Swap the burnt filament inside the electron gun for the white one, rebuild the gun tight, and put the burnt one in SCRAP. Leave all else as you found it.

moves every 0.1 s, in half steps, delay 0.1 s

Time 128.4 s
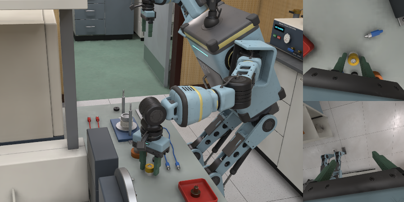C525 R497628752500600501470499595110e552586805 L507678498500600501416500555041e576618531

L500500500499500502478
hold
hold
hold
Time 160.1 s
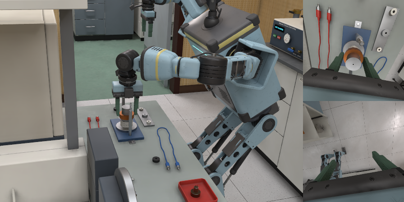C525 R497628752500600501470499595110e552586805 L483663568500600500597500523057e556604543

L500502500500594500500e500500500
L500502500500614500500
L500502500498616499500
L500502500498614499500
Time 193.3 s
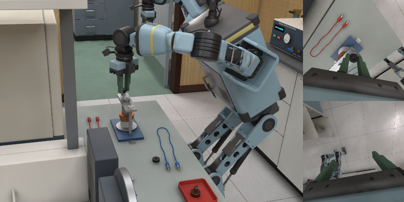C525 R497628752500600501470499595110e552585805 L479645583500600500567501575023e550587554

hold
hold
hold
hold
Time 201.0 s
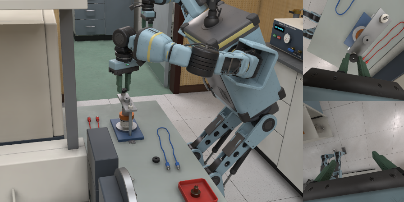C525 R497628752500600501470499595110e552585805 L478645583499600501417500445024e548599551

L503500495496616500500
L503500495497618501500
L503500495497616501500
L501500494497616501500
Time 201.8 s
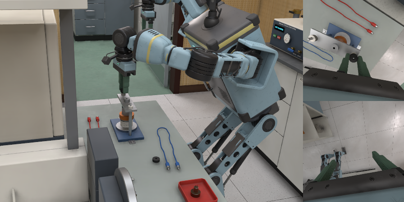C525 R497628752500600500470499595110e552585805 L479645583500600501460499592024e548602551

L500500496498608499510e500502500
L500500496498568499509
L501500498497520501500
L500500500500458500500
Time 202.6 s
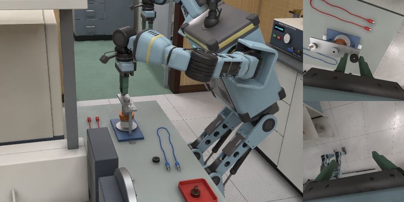C525 R497628752500600501470499595110e552585805 L479645583500600500458500591033e548603551

L500500500502382501500
L500500500502384501500
L500498500500384500500e503486502
L500500500500382500500
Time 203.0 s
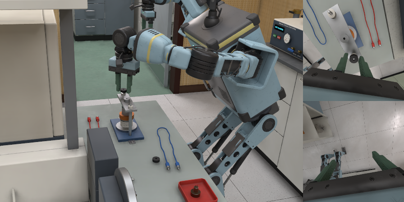C525 R497628752500600501470499595110e552585805 L479645583500600500403500525033e548601551

L500500500502382501500
L500500500502382501500
L500500500500384500500
L500500500500384500500e502484504
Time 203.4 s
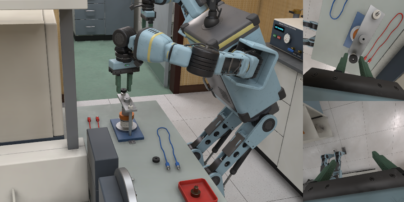C525 R497628752500600501470499595110e552585805 L479645583500600500419500442033e548599551

L500500500502382501500
L500498500502382501500
L500500500500384500500
L500500500500384500500
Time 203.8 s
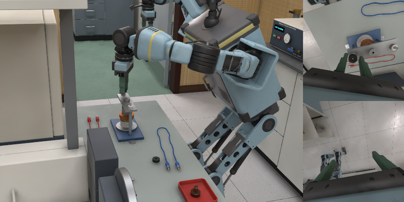C525 R497628752500600501470499595110e552585805 L479645583500600500493500400033e549596551

L500500500500382500500e502486504
L500500500502382501500
L499500502502382501500
L500500500500382500500
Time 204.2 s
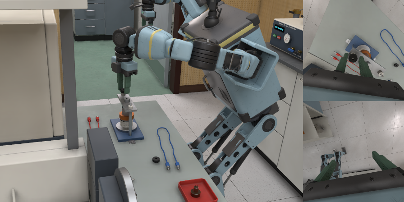C525 R497628752500600501470499595110e552585805 L479645583499600500572500430033e549594552

L500500500500382500500e501484505
L500500500502382501500
L500500500502392501483
L500500500500432500500
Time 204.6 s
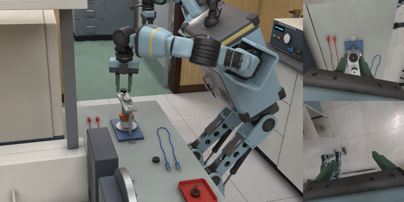C525 R497628752500600501470499595110e552585805 L479645583499600500599501510033e550591553

hold
hold
hold
hold
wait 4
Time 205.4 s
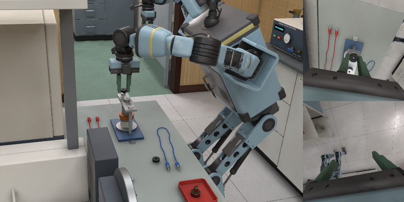C525 R497628752500600501470499595110e552585805 L479645583499600500596501529024e550590553

L502502501
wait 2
L502502501500548500500e501502498
L502502501500596500500
L502502501498616499500
L502502501498618499500
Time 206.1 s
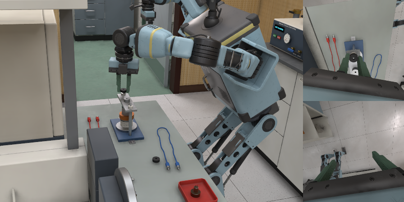C525 R497628752500600501470499595110e552585805 L478645583499600500599501485024e550591553

L502502501498618499500e497510498
L504502500499618497500
L504502500498620499500
L504502500497620498500
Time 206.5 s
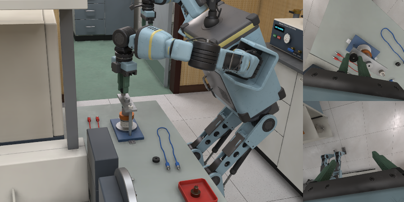C525 R497628752500600501470499595110e552585805 L478645583499600500552501415024e549594552

L505502499497620498500
L505502499497620498500e498506499
L504502498497618498500
L504502498497618498500
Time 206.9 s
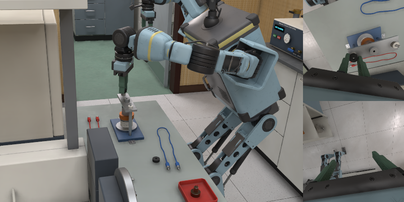C525 R497628752500600501470499595110e552585805 L478645583499600500468500405024e549597551

L505502496497618498500
L505502496497618498490
L503502495498618499500e501504498
L503502495498618499500
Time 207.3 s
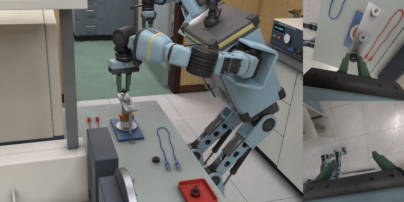C525 R497628753500600500470499595110e552585805 L478645583500600500407500464024e548599551

L503502495497620501500
L503502495497618501500
L501502494497616501500
L501502494497618501500
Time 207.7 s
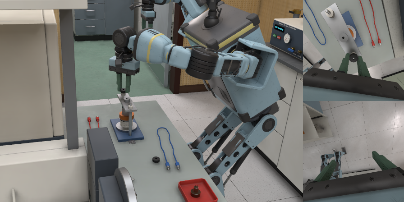C525 R497628752500600500470499595110e552585805 L479645583500600500412499548024e548601551

L500502496498618499500e500502500
L500502496498618499500
L500502496497618501500
L500502496497610501510
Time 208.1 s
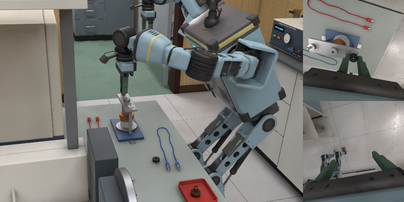C525 R497628752500600501470499595110e552585805 L479645583500600501481499598024e548602551

L499502497497570501509
L499502497497520501500
L500500500498456499500
L500498500500408500500e502490501
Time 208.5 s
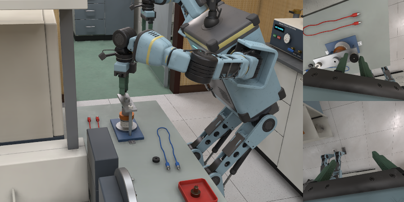C525 R497628752500600501470499595110e552585805 L479645583500600500517500599033e548604550

L500500500500388500500
L500500500500384500500
L500500500502382501500
L500498500502384501500e502488501
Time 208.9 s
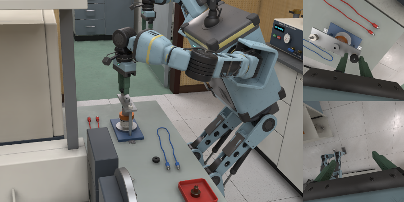C525 R497628752500600501470499595110e552585805 L479645583500600500439500579033e548602551

L500500500500382500500
L499500502500382500500
L499500502502382501500
L500500500502382501500e504488500
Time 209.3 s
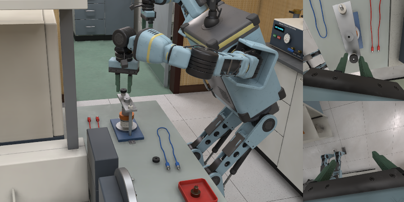C525 R497628752500600501470499595110e552585805 L479645583500600500400500503033e548600551

L501500498500384500500
L500500500500384500500
L499500502502384501500
L500500500502382501500e504488500
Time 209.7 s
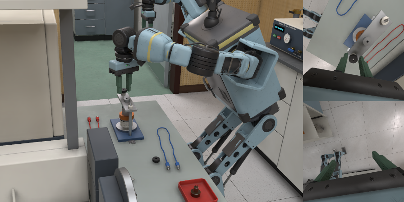C525 R497628752500600501470499595110e552585805 L479645583500600500433500426033e548598551

L501500498500382500500
L500500500500382500500
L499500502500382500500
L500500500500382500500e502484504
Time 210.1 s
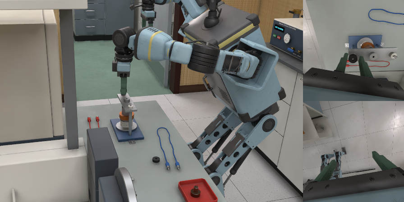C525 R497628752500600501470499595110e552585805 L479645583500600500515500401033e549596551

L500500500502384501500
L500500500502382501500
L500502500500382500500
L500500500500382500500
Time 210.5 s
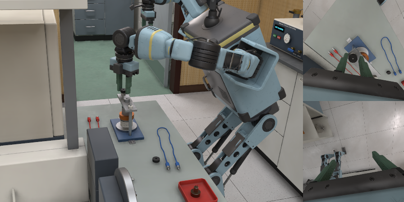C525 R497628752500600501470499595110e552585805 L479646583500600500585500448033e549594552

L500498500500384500500e506480506
L500498500500392500483
L500498500500432500500
hold
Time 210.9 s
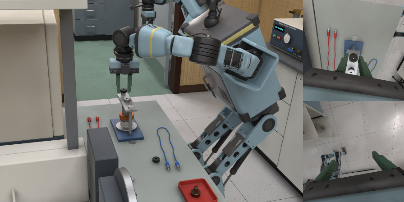C525 R497628752500600501470499595110e552585805 L479645583500600499597500525025e550590553

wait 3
L500502500500500500490
hold
hold
L500502500500550500500
L500502500500598500500
